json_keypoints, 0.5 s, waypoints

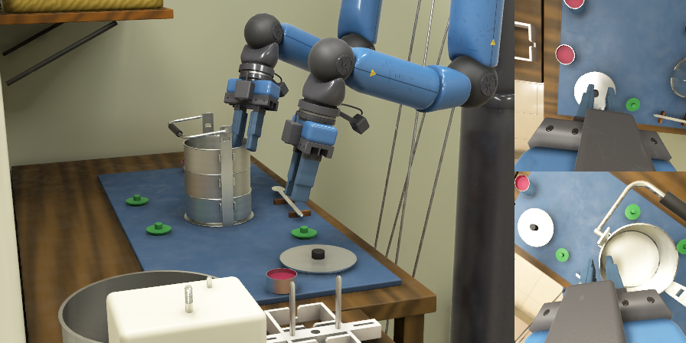R 465 40 169, 28 28 -92, 71 -70 0, 22. L 449 289 138, 26 -1 -96, -3 -100 0, 24. Base. Camera 905 1519 523, -29 -92 -26, -95 30 -1
{"right": {"points": [431.6, 5.9, 278.7, 450.3, 54.9, 168.7, 480.3, 25.3, 168.7]}, "left": {"points": [417.0, 290.1, 254.1, 447.9, 267.5, 138.3, 449.2, 311.1, 138.3]}, "base": [0.0, 0.0, 0.000]}

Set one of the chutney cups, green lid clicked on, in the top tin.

{"right": {"points": [425.2, -51.3, 310.1, 444.7, -5.6, 198.9, 472.6, -37.1, 198.8]}, "left": {"points": [363.6, 196.8, 202.5, 397.1, 163.7, 89.1, 408.0, 214.6, 89.4]}, "base": [-0.1, 0.0, 0.000]}
